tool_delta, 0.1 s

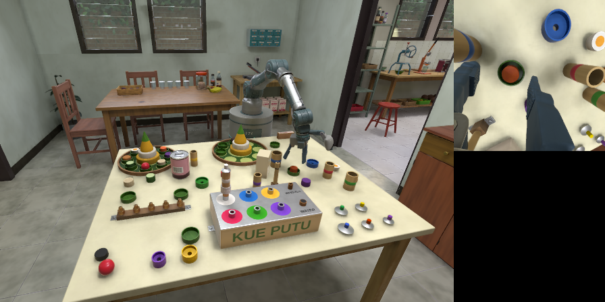R 408 604 1100, 17 98 8, 88 -12 -46, 81. Base. Camera 694, 1 45 89, 100 -1 0

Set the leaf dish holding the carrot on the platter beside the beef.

R499500516500510506500 B500500500
